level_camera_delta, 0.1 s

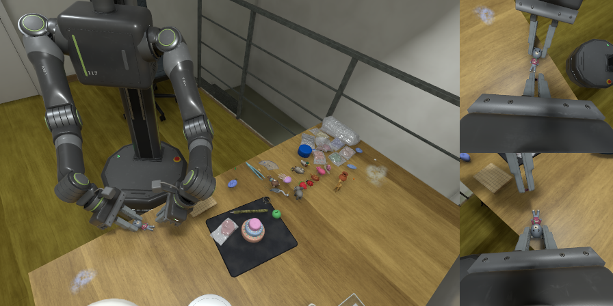R -226 744 395, 70 71 -9, -13 0 -99, 25. L -145 700 396, -56 83 0, -2 -1 100, 6. Camera 1510, 7 71 70, 100 -9 0

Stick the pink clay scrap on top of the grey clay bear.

R500501500500500500497 L474509491499518503501
